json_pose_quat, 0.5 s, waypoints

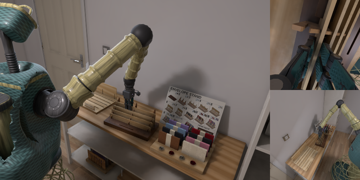R 662 -340 914, 0 0 -100, -98 18 0, 16. Base. Camera -594 -805 1744, 84 28 -45, 33 -94 3
{"arm": {"position": [0.662, -0.340, 0.914], "rotation": [0.002, 0.642, -0.767, 0.000], "gripper": 0.016}, "base": [0.000, 0.000, 0.000]}

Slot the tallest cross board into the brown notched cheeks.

{"arm": {"position": [0.665, -0.337, 0.971]}}
